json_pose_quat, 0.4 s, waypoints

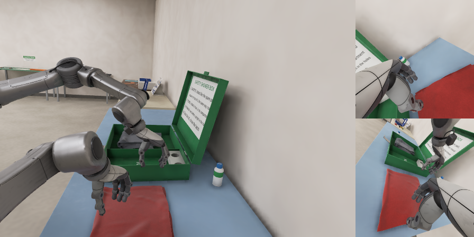R 589 -148 155, 0 0 -100, 64 77 0, 49, tips 13 18 134, 25 84 135, 7 83 135, -11 84 132. L 750 36 167, -2 0 -100, -100 3 2, 55, tips 13 -15 134, 25 -86 135, 7 -86 135, -11 -87 131. Base. Camera 584 -687 557, 32 91 -26, 95 -31 8
{"right": {"position": [0.589, -0.148, 0.155], "rotation": [0.002, 0.338, 0.941, 0.001], "gripper": 0.049, "thumb": [0.013, 0.018, 0.134], "index": [0.025, 0.084, 0.135], "middle": [0.007, 0.083, 0.135], "ring": [-0.011, 0.084, 0.132]}, "left": {"position": [0.750, 0.036, 0.167], "rotation": [0.006, 0.696, -0.718, -0.009], "gripper": 0.055, "thumb": [0.013, -0.015, 0.134], "index": [0.025, -0.086, 0.135], "middle": [0.007, -0.086, 0.135], "ring": [-0.011, -0.087, 0.131]}, "base": [0.000, 0.000, 0.000]}

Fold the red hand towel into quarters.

{"right": {"position": [0.555, -0.037, 0.087], "rotation": [-0.003, 0.102, 0.995, 0.009], "thumb": [0.014, 0.018, 0.134], "index": [0.025, 0.083, 0.135]}, "left": {"position": [0.784, -0.041, 0.089], "rotation": [0.009, 0.664, -0.748, -0.010], "index": [0.025, -0.087, 0.135], "middle": [0.006, -0.087, 0.135]}}
